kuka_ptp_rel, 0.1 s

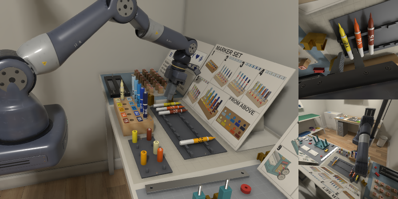R joints -17 67 43 5 86 16, 594 184 61, -30 0 -95, 0 -100 0, 26. Torso joints 501. Base. Camera 247 -653 441, 27 87 -41, 96 -29 2

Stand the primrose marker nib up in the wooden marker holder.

; hold
